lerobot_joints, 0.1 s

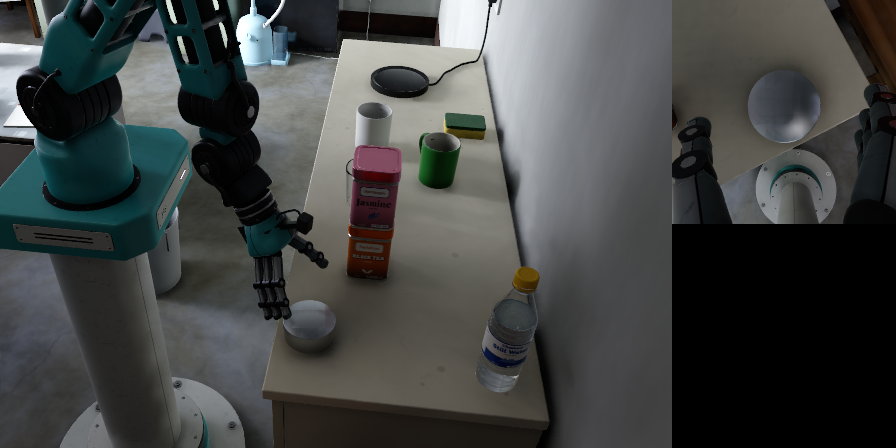R joints 25 34 142 -1 -28 90, 410 -178 104, 49 -22 -85, -42 -91 -1, 106, tips 0 -64 122, 19 62 123, 0 62 123, -19 62 123. Camera 508 -861 784, -5 77 -63, 99 10 4
{"j1.pos": 25.0, "j2.pos": 34.4, "j3.pos": 141.6, "j4.pos": -0.6, "j5.pos": -28.3, "j6.pos": 89.8, "grip.pos": 100, "thumb_x.pos": 0.0, "thumb_y.pos": -63.8, "thumb_z.pos": 121.9, "index_x.pos": 19.3, "index_y.pos": 62.4, "index_z.pos": 123.3, "middle_x.pos": 0.0, "middle_y.pos": 62.4, "middle_z.pos": 123.3, "ring_x.pos": -19.3, "ring_y.pos": 62.4, "ring_z.pos": 123.3}

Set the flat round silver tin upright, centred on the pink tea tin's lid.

{"j1.pos": 25.0, "j2.pos": 34.6, "j3.pos": 141.6, "j4.pos": -0.6, "j5.pos": -28.5, "j6.pos": 89.8, "grip.pos": 100, "thumb_x.pos": 0.0, "thumb_y.pos": -63.8, "thumb_z.pos": 121.9, "index_x.pos": 19.3, "index_y.pos": 62.3, "index_z.pos": 123.3, "middle_x.pos": 0.0, "middle_y.pos": 62.3, "middle_z.pos": 123.3, "ring_x.pos": -19.3, "ring_y.pos": 62.3, "ring_z.pos": 123.3}
